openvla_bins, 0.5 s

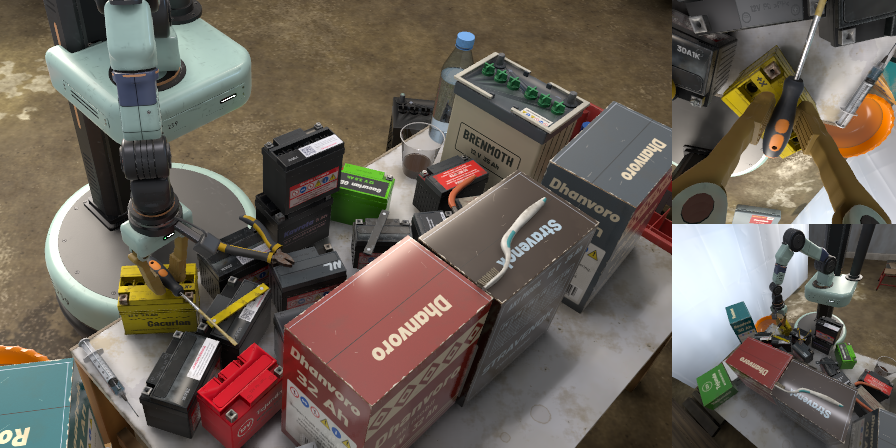R -245 76 1015, -6 70 71, -69 49 -54, 19. Camera 915, 7 -69 -72

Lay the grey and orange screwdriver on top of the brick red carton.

190 77 81 108 206 174 33
